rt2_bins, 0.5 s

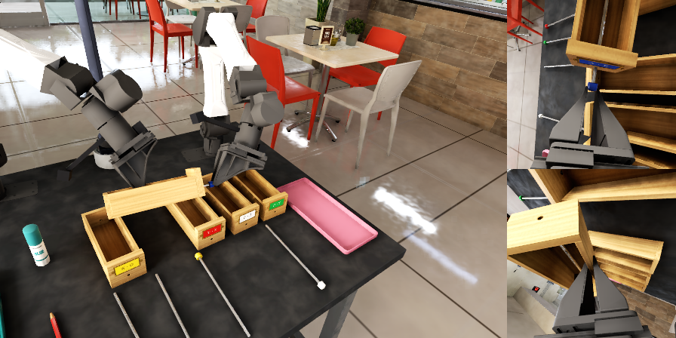R 336 5 947, 51 45 -73, -83 3 -56, 6. L 375 164 955, 46 -51 -73, -83 4 -55, 12. Camera 922 -90 1402, -70 45 -56, 49 87 9

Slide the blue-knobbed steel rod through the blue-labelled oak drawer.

0 128 128 128 128 128 128 255 128 125 128 128 128 129 229
